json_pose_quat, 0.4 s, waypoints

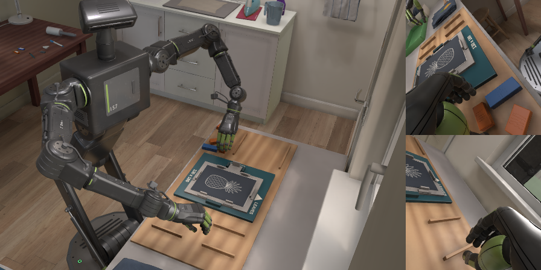R 574 -110 113, 17 25 -95, 53 79 30, 12, tips 15 33 124, 21 60 125, 4 60 125, -12 61 122, -28 62 109. L 298 381 51, -1 0 -100, -33 95 0, 65, tips 15 -7 124, 21 -87 126, 4 -86 126, -12 -87 121, -27 -89 109. Base. Camera 1180 -880 1181, -51 64 -58, 76 65 5
{"right": {"position": [0.574, -0.110, 0.113], "rotation": [0.045, 0.287, 0.946, 0.145], "gripper": 0.012, "thumb": [0.015, 0.033, 0.124], "index": [0.021, 0.060, 0.125], "middle": [0.004, 0.060, 0.125], "ring": [-0.012, 0.061, 0.122], "little": [-0.028, 0.062, 0.109]}, "left": {"position": [0.298, 0.381, 0.051], "rotation": [0.003, 0.165, -0.986, -0.002], "gripper": 0.065, "thumb": [0.015, -0.007, 0.124], "index": [0.021, -0.087, 0.126], "middle": [0.004, -0.086, 0.126], "ring": [-0.012, -0.087, 0.121], "little": [-0.027, -0.089, 0.109]}, "base": [0.000, 0.000, 0.000]}

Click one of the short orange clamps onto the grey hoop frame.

{"right": {"position": [0.573, -0.110, 0.113], "rotation": [0.046, 0.281, 0.947, 0.146], "gripper": 0.013, "thumb": [0.014, 0.033, 0.124], "middle": [0.004, 0.061, 0.125], "ring": [-0.012, 0.060, 0.122], "little": [-0.028, 0.063, 0.109]}, "left": {"position": [0.299, 0.380, 0.035], "rotation": [0.002, 0.167, -0.986, -0.004], "gripper": 0.051, "thumb": [0.015, -0.015, 0.124], "index": [0.021, -0.081, 0.126], "middle": [0.004, -0.079, 0.126], "ring": [-0.012, -0.079, 0.121], "little": [-0.028, -0.085, 0.110]}}
